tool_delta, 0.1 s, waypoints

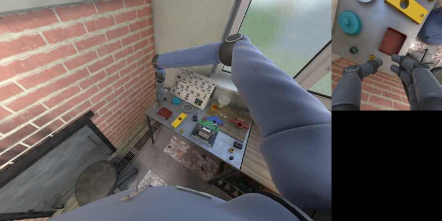R -43 723 722, -1 100 -1, -26 -1 -97, 20, tips 0 -22 177, 15 21 178, -15 20 178. Base. Head 2 50. Camera 1669, 0 77 64, 100 0 0

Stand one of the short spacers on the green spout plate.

R435477540501500495501t500499499i500500500m500500500 B500500500 E501500
